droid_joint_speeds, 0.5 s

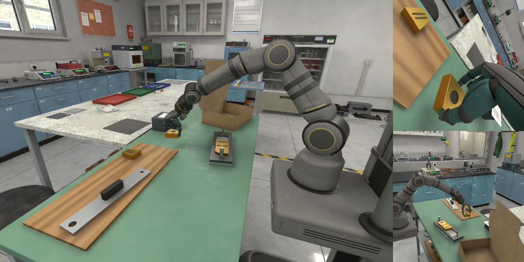R joints 23 32 18 91 -41 24 24, 601 -111 884, -2 -21 -98, 99 -10 0, 33, tips 13 8 105, 13 70 105, 5 38 53. Torso joints 481. Base. Camera 253 618 1224, 29 -88 -39, -95 -32 2

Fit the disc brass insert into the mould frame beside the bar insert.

[-0.40, -0.04, -0.40, 0.03, -0.17, 0.34, 0.87, 0.78, 0.000, 0.000, 0.000, 0.000, 0.000, 0.000, 0.000, 0.000, 0.000, 0.000, 0.000, 0.000, 0.000]
